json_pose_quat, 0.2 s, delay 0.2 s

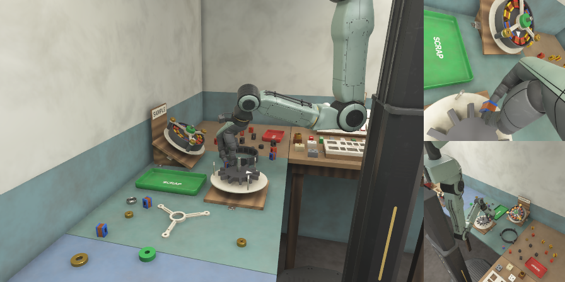R 418 45 97, -10 11 -99, 67 -73 -14, 7, tips 19 38 148, 21 75 149, 8 54 76, -14 51 68. Base. Camera 204 1029 512, 26 -91 -32, -96 -27 0
{"arm": {"position": [0.418, 0.045, 0.097], "rotation": [0.067, -0.930, -0.361, 0.026], "gripper": 0.007, "thumb": [0.019, 0.038, 0.148], "index": [0.021, 0.075, 0.149], "middle": [0.008, 0.054, 0.076], "ring": [-0.014, 0.051, 0.068]}, "base": [0.000, 0.000, 0.000]}

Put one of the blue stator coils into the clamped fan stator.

{"arm": {"position": [0.411, 0.053, 0.098], "rotation": [0.044, -0.931, -0.361, 0.015], "gripper": 0.000, "thumb": [0.020, 0.044, 0.147], "index": [0.022, 0.068, 0.148], "ring": [-0.013, 0.051, 0.068]}}
